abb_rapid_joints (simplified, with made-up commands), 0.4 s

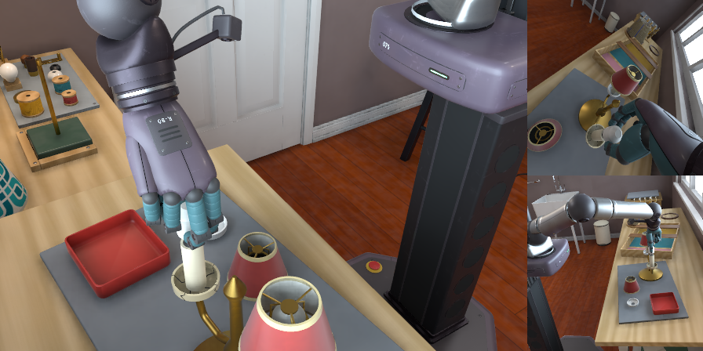R joints 26 67 66 76 143 -58 120, 589 155 227, 0 -17 -98, -2 98 -17, 26, tips 15 26 124, 24 66 126, 6 67 126, -10 40 66, -21 39 60. Torso joints 779. Base. Camera 732 566 608, -40 -69 -60, -87 50 0
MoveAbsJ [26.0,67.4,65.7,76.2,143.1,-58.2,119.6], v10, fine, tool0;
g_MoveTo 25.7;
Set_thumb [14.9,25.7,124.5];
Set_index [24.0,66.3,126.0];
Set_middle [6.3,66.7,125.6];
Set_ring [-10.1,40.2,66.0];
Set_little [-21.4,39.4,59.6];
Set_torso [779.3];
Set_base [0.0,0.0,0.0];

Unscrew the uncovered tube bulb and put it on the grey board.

MoveAbsJ [20.5,73.5,70.1,64.9,140.8,-78.4,89.6], v150, fine, tool0;
g_MoveTo 9.0;
Set_thumb [15.4,37.5,121.4];
Set_index [22.6,58.8,123.6];
Set_middle [6.3,58.3,123.0];
Set_ring [-10.1,40.2,61.0];
Set_little [-20.4,39.4,56.4];
Set_base [-0.1,0.0,0.0];
